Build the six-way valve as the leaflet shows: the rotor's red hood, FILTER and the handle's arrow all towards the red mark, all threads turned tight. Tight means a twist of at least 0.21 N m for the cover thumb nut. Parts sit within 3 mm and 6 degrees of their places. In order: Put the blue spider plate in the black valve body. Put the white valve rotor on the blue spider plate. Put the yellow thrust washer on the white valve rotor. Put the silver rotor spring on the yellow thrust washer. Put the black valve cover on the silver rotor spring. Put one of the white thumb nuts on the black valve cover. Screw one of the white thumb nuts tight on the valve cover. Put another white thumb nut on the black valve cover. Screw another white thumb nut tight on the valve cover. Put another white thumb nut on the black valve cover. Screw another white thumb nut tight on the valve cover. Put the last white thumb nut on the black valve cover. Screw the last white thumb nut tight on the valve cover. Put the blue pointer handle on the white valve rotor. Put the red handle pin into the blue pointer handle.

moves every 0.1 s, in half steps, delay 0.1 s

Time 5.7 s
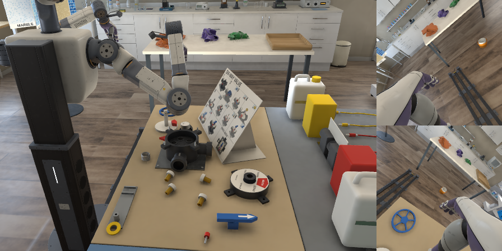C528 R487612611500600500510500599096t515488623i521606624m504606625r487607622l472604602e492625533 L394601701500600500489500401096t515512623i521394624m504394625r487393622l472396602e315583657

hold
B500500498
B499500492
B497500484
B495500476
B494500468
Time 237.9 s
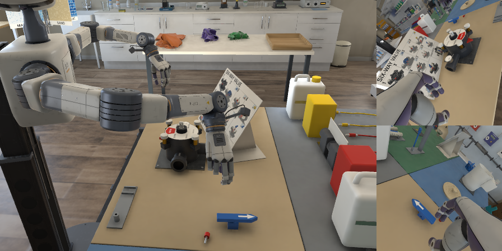C528 R530651434499600500508500400042t515518624i523575625m506576625r490540566l478539560e463579414 L467632605500600500429500570035t515478624i523429625m507428625r490460566l479460559e377577654

R536564428501524498500
R528552445501520498500
R517540468
R507532488498504499500
R501520498
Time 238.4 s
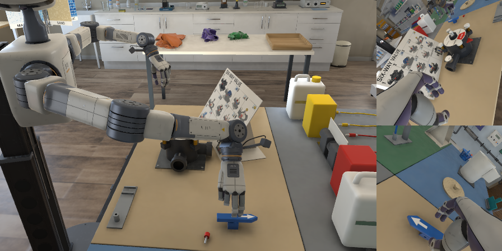C528 R536664421500600500494500400042t515518624i523575625m506576625r490540566l478539560e465587419 L468632605500600500429500570035t515478624i523429625m507428625r490460566l479460559e377577654

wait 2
R500500500
hold
R500510500
R500528500500502500500
R500538500
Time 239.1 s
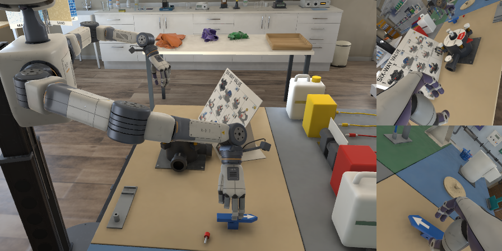C528 R536666421500600500493500400042t515518624i523575625m506576625r490540566l478539560e465589420 L467632605500600500429500570035t515478624i523429625m507428625r490460566l479460559e377577654

R502536501
R500524500
R500512500
hold
hold
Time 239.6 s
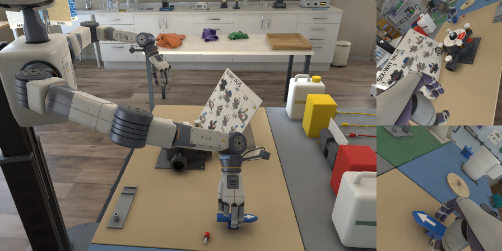C528 R536672421500600500493500400042t515518624i523575625m506576625r490540566l478539560e466592422 L468632605500600500429500570035t515478624i523429625m507428625r490460566l479460559e377577654

Rt500505500i500496500m500496500
hold
Rt500505500i500496500m500496500
Rt500504500i500496500m500496500
Rt500504500i500496500m500496500
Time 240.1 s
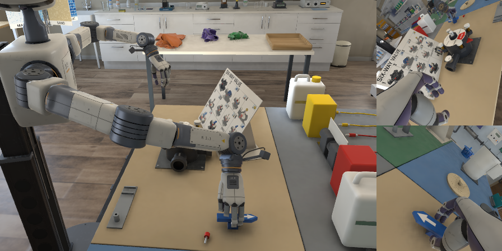C528 R536672421500600500493500400032t515524624i523571625m506571625r490540566l478539560e466592422 L467632605500600500429500570035t515478624i523429625m507428625r490460566l479460559e377577654

Ri500496500m500496500
Rt500504500i500496500m500496500
Rt500504500i500496500m500496500
Rt500504500i500496500m500496500
Rt500501500i500501500m501500500
Rt501508498i500497499m500497499r500500499l501500499
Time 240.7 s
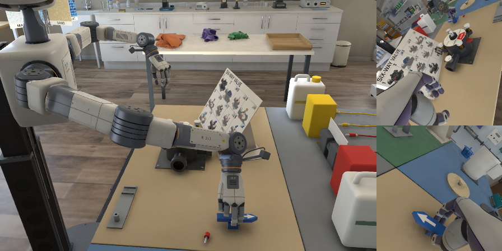C528 R536672421500600500493500400023t515528625i524565625m506565625r490540566l478539560e466592422 L467632605500600500429500570035t515478624i523429625m507428625r490460566l479460559e377577654

Rt501515495i499494498m500494497r500500497l501500497
Rt502520493i499490497m499491496
Rt502518494r500500497
Ri499490497m499490496r500500497l501500497
hold
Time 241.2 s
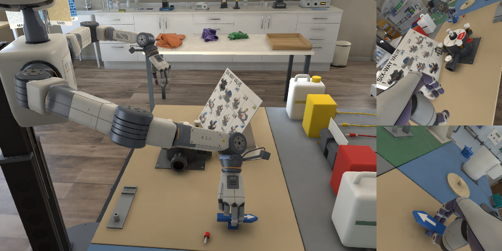C528 R536672421500600500493500400020t515530624i524565625m506565625r490540562l479539556e466592422 L468632605500600500429500570035t515478624i523429625m507428625r490460566l479460559e377577654

Rr500500497
Rr500500497l500500498
hold
R500498500
R500486500m500491497r499501498l500501498
R499470502500498500500
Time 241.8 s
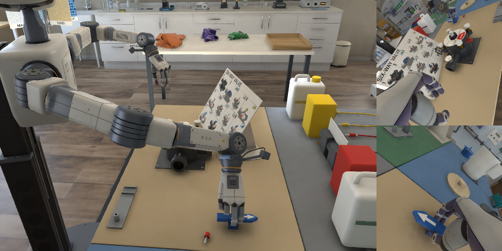C528 R536672421500600500493500400020t515530624i524565625m506565625r491540559l479539553e465592421 L468632605500600500429500570035t515478624i523429625m507428625r490460566l479460559e377577654

R496454507500492500500
R490442517500484500500r500501499l500501499
R484430539500466500500e481450461
R474420559500448500500
R468412574500436500500m499490496r500502499
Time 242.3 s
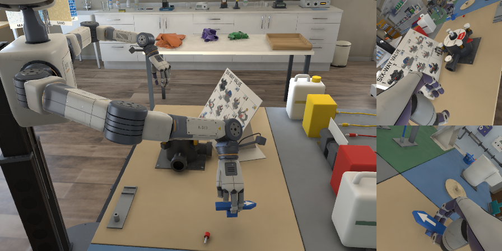C528 R534658427500600500510500401020t515530624i524565625m507565625r490541557l478541551e462582413 L468632605500600500429500570035t515478624i523429625m507428625r490460566l479460559e377577654

R462408580500430500500
R463408583500426500500
R463414583502426501500e472460469
R465428584502424501500e475464476
R463448583500426500500e479476481
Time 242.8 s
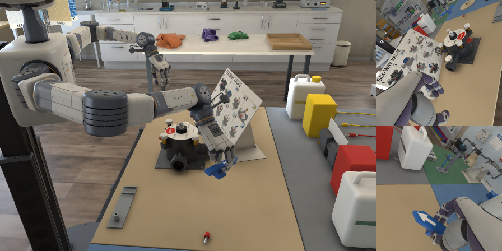C528 R525635448501600500567500426020t515530624i524565625m506565625r490543556l478541551e454571403 L467632605500600500429500570035t515478624i523429625m507428625r490460566l479460559e377577654

R464468585500424500500e482488483
R464486585502424501500e488498488
R464496585502424501500e492500493
R462498584502424501500e494500494
R462496584502424501500e498498499
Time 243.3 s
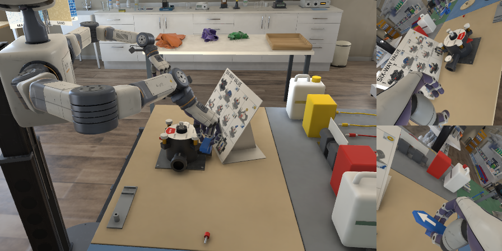C528 R515630470500600500599500485020t515530624i524565625m506565625r490543556l478541551e451569400 L468632605500600500429500570035t515478624i523429625m507428625r490460566l479460559e377577654

R462494587502424501500e504500505
R464494588503424499500e508498510
R465496586503424499500e512496514
R464494585502424501500
R464494585502424501500
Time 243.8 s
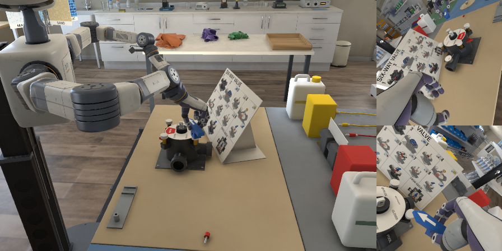C528 R505628492500600500586500551020t515530624i524565625m506565625r490543556l478541551e453568403 L468632605500600500429500570035t515478624i523429625m507428625r490460566l479460559e377577654

R465496586502424501500
R465496586502424501500
R466494585502428501500
R469494577502434501500e535508551
R472496563502446501500e529508545
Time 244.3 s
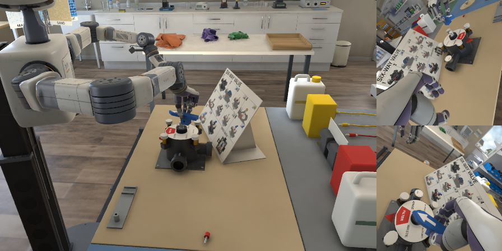C528 R496627513500600500537500593020t516530624i524565625m506565625r490543556l478541551e462569415 L468632605500600500429500570035t515478624i523429625m507428625r490460566l479460559e377577654

R481500544500460500500e523510537
R490510524500478500500e515512525
R497520510500490500500t500517494i498490497l500501500e507512511
R499518502
hold
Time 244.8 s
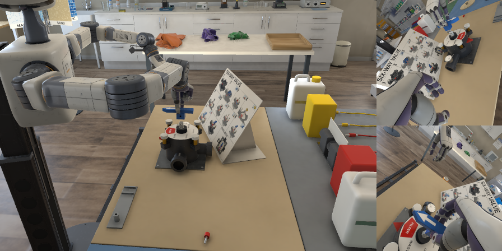C528 R492629521499600500512501599020t515530624i524565625m506565625r490543556l478542551e466572421 L467632605500600500429500570035t515478624i523429625m507428625r490460566l479460559e377577654

hold
hold
R498506499
R497514501501502498500
R499520502
R500522500
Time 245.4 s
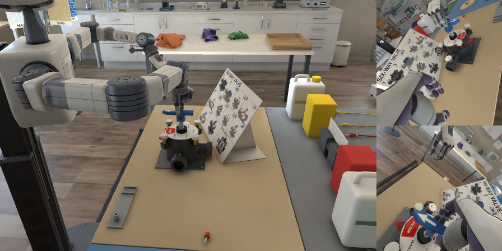C528 R492631521500600500513500599020t514530624i523565625m506565625r490543556l478542551e466573420 L468632605500600500429500570035t515478624i523429625m507428625r490460566l479460559e377577654

R500526500
R500526500
R500524500500498500500t502518495
R501518498500496500500
R501510498
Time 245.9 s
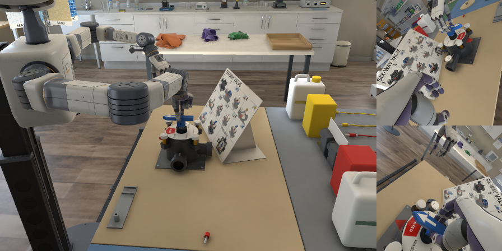C528 R492637521500600500512500599020t514530624i523565625m506565625r490543556l478542551e466576421 L468632605500600500429500570035t515478624i523429625m507428625r490460566l479460559e377577654

R500502500500498500500
hold
R500500500
hold
hold
Rt502514496i499493498m500493497
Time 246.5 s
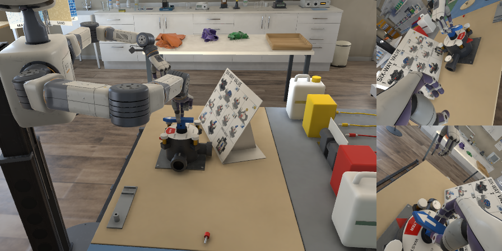C528 R492638521500600500511500599020t515530624i523565625m506565625r490543556l478542551e466577421 L468632605500600500429500570035t515478624i523429625m507428625r490460566l479460559e377577654

Rt501505499i500498499m500498499
Rt500499500i500501500m500501500
Rt500497500i500503500m500503500
Rt500495500i500505500m500505500
Rt500493500i500507500m500507500r500498504l501498502
Ri500504500m500504500r500499504l500499503
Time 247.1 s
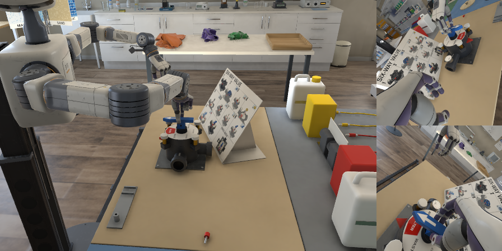C528 R492638521500600500511500599029t515526624i523569625m506569625r490543556l478542551e466577421 L467632605500600500429500570035t515478624i523429625m507428625r490460566l479460559e377577654

Rr500498507l500499504
R500498500r500500504l500499503
R500486500r500500504l501497504
R500472500r500500502l501498503
R500466500r500500502l501500504
